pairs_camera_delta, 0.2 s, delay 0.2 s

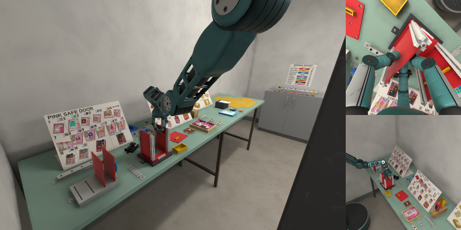R -71 90 923, -3 93 37, -61 28 -74, 3, tips 0 -16 153, 2 1 149, -11 6 153. Base. Camera 559, 1 -94 -35

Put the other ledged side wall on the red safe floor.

position x=+0 y=+0 z=+0 rotation rx=-0.1 ry=+0.0 rz=+0.0 grip=+16 thumb thumb_x=+0 thumb_y=-5 thumb_z=-1 index index_x=+14 index_y=+8 index_z=+2 middle middle_x=-5 middle_y=+3 middle_z=-1 | base forward=+0 left=+0 turn_left=+0.0
